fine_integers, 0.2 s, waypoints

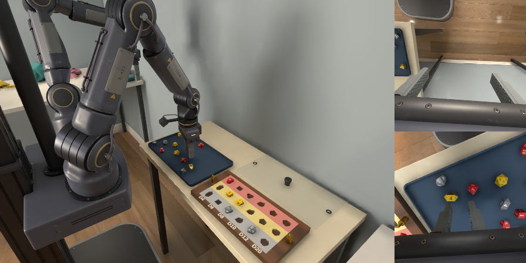R 399 -136 845, 0 0 -100, 22 97 0, 28. L 371 330 1039, 0 0 -100, 0 100 0, 110. Base. Camera 32 -793 1363, 46 74 -49, 84 -53 -2
39921,-13554,84547,3532,31173,-48,2757,37102,32967,103855,1,-31395,-18,11000,0,0,0

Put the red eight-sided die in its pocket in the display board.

38976,-10914,83746,4412,31074,-22,2757,37108,33010,103836,1,-31403,-14,11000,-4,8,2
